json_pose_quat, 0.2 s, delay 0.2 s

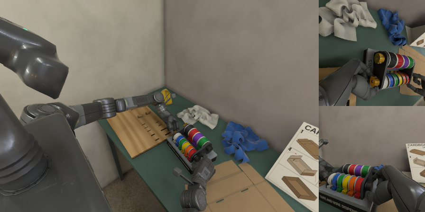R 483 35 78, 45 65 -61, 86 -13 49, 14, tips 15 26 124, 15 68 125, 7 43 67, -10 40 60, -21 40 54. L 517 229 73, -47 -80 -36, -71 10 70, 16, tips 15 -23 124, 15 -65 125, 6 -44 70, -9 -40 62, -21 -39 56. Base. Camera 71 -235 741, 48 64 -60, 79 -61 -3
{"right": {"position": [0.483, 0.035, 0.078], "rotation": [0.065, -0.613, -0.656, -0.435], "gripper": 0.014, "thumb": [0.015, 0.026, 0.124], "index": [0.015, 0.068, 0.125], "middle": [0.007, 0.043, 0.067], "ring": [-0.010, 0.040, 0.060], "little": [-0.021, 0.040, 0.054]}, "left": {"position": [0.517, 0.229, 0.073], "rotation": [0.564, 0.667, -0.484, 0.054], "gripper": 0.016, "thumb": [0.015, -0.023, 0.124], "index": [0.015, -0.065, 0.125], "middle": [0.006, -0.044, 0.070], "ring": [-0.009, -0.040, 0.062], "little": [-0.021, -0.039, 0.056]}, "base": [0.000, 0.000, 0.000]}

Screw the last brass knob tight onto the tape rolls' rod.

{"right": {"position": [0.487, 0.034, 0.077], "rotation": [0.259, -0.705, -0.598, -0.282], "gripper": 0.000, "thumb": [0.017, 0.043, 0.119], "index": [0.018, 0.051, 0.120], "middle": [0.007, 0.043, 0.064], "ring": [-0.010, 0.041, 0.057], "little": [-0.021, 0.041, 0.052]}, "left": {"position": [0.515, 0.228, 0.075], "rotation": [0.440, 0.606, -0.614, 0.247], "gripper": 0.001, "thumb": [0.016, -0.039, 0.120], "index": [0.017, -0.050, 0.120], "middle": [0.006, -0.044, 0.066], "ring": [-0.010, -0.040, 0.058], "little": [-0.021, -0.040, 0.053]}}
